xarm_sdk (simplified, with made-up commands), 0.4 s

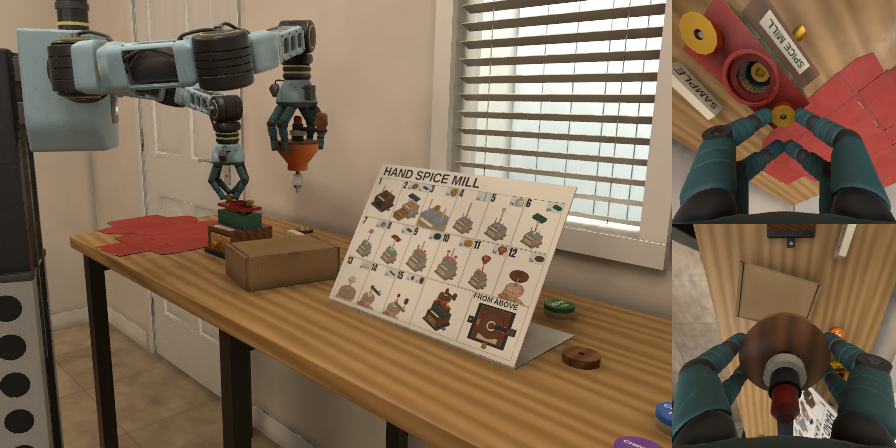R 490 -157 302, 0 0 -100, 92 39 0, 76, tips 19 -45 131, 19 47 131, -19 47 131, -19 -45 131. L 392 159 150, 3 8 -100, -95 33 0, 20, tips 19 17 131, 19 -19 131, -19 -6 127, -19 7 127. Base. Camera 148 -1403 406, 32 92 -21, 95 -33 1
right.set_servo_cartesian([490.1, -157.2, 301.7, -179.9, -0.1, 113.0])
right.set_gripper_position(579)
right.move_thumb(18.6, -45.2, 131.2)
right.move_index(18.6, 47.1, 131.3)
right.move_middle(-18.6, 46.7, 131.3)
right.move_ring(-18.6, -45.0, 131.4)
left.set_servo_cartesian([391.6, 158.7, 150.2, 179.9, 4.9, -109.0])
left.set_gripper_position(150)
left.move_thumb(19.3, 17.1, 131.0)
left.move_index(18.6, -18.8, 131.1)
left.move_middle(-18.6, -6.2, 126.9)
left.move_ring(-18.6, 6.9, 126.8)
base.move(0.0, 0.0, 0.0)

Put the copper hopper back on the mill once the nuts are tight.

right.set_servo_cartesian([489.9, -157.0, 302.9, -179.9, -0.1, 113.0])
right.set_gripper_position(467)
right.move_thumb(17.7, -16.7, 128.0)
right.move_index(26.6, 5.1, 122.3)
right.move_middle(-10.6, 3.7, 122.3)
right.move_ring(-15.6, -5.0, 122.4)
left.set_servo_cartesian([379.7, 158.6, 149.4, 180.3, 4.7, -73.1])
left.set_gripper_position(231)
left.move_thumb(19.2, 22.8, 131.1)
left.move_index(18.6, -23.8, 131.3)
left.move_middle(-18.6, -11.7, 127.1)
left.move_ring(-18.6, 12.4, 127.0)
base.move(0.0, -0.1, 0.0)
